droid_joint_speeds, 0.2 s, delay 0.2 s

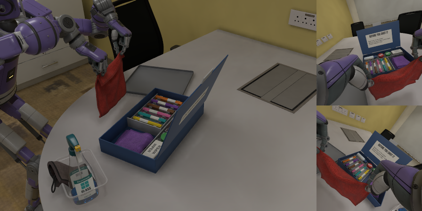R joints 149 35 -100 110 79 -73 74, 537 -43 253, -4 6 -100, 99 10 -3, 0, tips 14 40 124, 17 56 125, 6 45 63, -10 43 56. L joints 96 46 -33 115 66 -95 56, 535 152 254, -4 -33 -94, -100 2 3, 0, tips 16 -39 124, 16 -55 125, 7 -45 63, -10 -43 56. Torso joints 320. Base. Camera 1138 -1020 847, -29 78 -56, 95 32 -4

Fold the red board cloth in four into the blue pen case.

[-0.07, 0.00, -0.15, 0.02, -0.14, 0.15, 0.07, 1.00, 0.000, 0.000, 0.000, 0.000, 0.000, 0.000, 0.000, 0.000, 0.000, 0.000, 0.000, 0.000, -0.07, 0.00, -0.02, -0.02, -0.06, 0.07, -0.04, 1.00, 0.000, 0.000, 0.000, 0.000, 0.000, 0.000, 0.000, 0.000, 0.000, 0.000, 0.000, 0.000, -0.002, 0.000, 0.000, 0.00]
